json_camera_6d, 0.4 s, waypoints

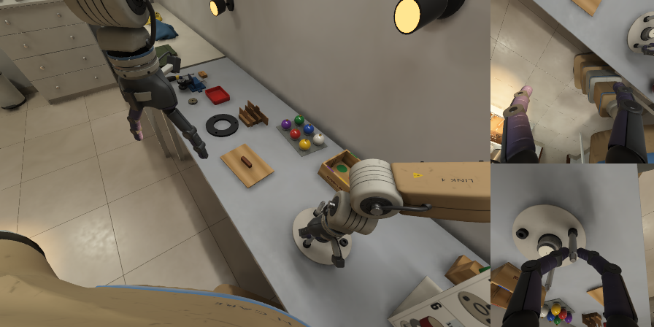R 196 206 588, -1 49 87, -100 -1 -1, 9, tips 0 -12 145, 0 14 146. L -152 -40 408, 0 64 77, 94 26 -21, 126, tips 0 75 146, 0 -74 147. Base. Camera 1464, 0 -63 -77
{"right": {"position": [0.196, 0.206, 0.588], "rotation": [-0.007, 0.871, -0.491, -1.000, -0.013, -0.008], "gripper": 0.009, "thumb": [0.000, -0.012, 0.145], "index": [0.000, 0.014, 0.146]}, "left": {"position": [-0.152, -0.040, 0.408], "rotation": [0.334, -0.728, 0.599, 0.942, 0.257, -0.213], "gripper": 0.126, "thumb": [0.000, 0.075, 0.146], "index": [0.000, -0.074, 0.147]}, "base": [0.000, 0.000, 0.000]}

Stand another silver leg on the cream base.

{"right": {"position": [0.196, 0.209, 0.593], "rotation": [-0.006, 0.872, -0.490, -1.000, -0.012, -0.008], "gripper": 0.000, "thumb": [0.000, 0.003, 0.139], "index": [0.000, -0.008, 0.135]}, "left": {"position": [-0.152, -0.040, 0.408], "rotation": [0.334, -0.728, 0.599, 0.942, 0.258, -0.212], "gripper": 0.126, "thumb": [0.000, 0.075, 0.146], "index": [0.000, -0.074, 0.147]}, "base": [0.000, 0.000, 0.000]}
